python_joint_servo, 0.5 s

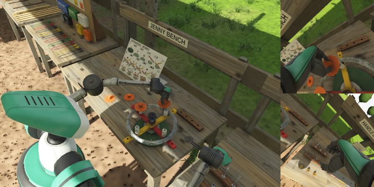R joints 111 76 -71 88 87 -81 6, 553 -443 284, 1 -1 -100, 100 10 1, 50, tips 15 14 124, 21 79 126, 3 79 126, -13 80 122, -28 82 109. L joints 120 4 -107 49 80 -72 64, 714 22 198, 1 2 -100, -96 -27 -2, 10, tips 15 -27 124, 16 -60 125, 6 -45 63, -10 -42 56, -22 -42 51. Torso joints 184. Base. Camera 52 -614 1081, 44 60 -67, 81 -59 0
right.servo_j([1.937, 1.330, -1.234, 1.528, 1.518, -1.420, 0.097])
right.gripper.move(0.050)
right.move_thumb(0.015, 0.014, 0.124)
right.move_index(0.021, 0.079, 0.126)
right.move_middle(0.003, 0.079, 0.126)
right.move_ring(-0.013, 0.080, 0.122)
right.move_little(-0.028, 0.082, 0.109)
left.servo_j([2.088, 0.061, -1.868, 0.861, 1.396, -1.257, 1.117])
left.gripper.move(0.010)
left.move_thumb(0.015, -0.027, 0.124)
left.move_index(0.016, -0.060, 0.125)
left.move_middle(0.006, -0.045, 0.063)
left.move_ring(-0.010, -0.042, 0.056)
left.move_little(-0.022, -0.042, 0.051)
torso.move(0.184)
base.move(0.000, 0.000, 0.000)

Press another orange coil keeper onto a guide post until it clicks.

right.servo_j([1.936, 1.332, -1.234, 1.528, 1.520, -1.418, 0.096])
right.move_middle(0.004, 0.079, 0.126)
left.servo_j([2.051, 0.011, -1.869, 0.828, 1.367, -1.242, 1.149])
left.gripper.move(0.000)
left.move_thumb(0.018, -0.048, 0.117)
left.move_index(0.019, -0.040, 0.117)
